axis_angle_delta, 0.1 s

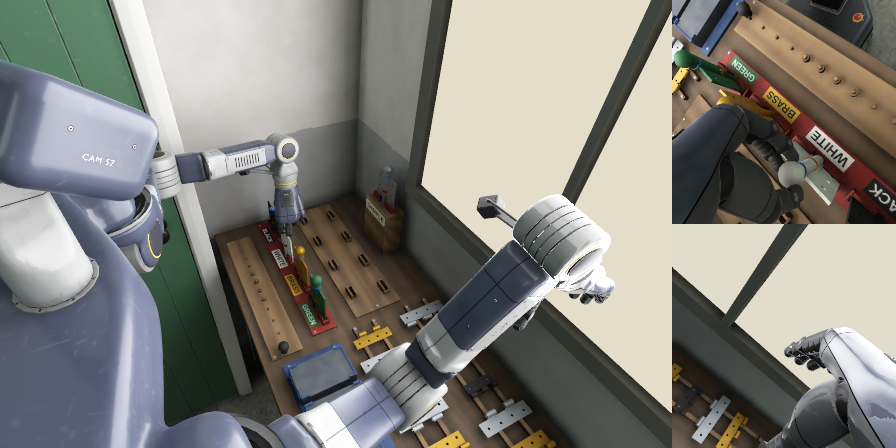R 581 -198 1258, 0 0 -100, 100 0 0, 96, tips 15 -12 123, 21 106 124, 4 106 125, -13 107 122, -28 104 102. L 469 464 989, 16 37 -91, 36 84 40, 19, tips 15 -29 125, 25 -63 126, 6 -62 125, -10 -42 56, -22 -42 50. Base. Camera 111 -338 1749, 42 63 -66, 83 -55 0

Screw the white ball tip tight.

right position: 0.0 0.0 0.0; thumb: 0.0 0.0 0.0
left position: -0.1 0.1 0.0; rotation: 0.00 0.01 -1.00 14.1; gripper: 0.4; thumb: 0.1 -0.8 -0.2; index: -0.2 0.4 -0.1; middle: 0.0 0.3 -0.1; ring: 0.0 0.0 0.0; little: 0.1 0.0 0.0
base: 0.0 0.0 0.0
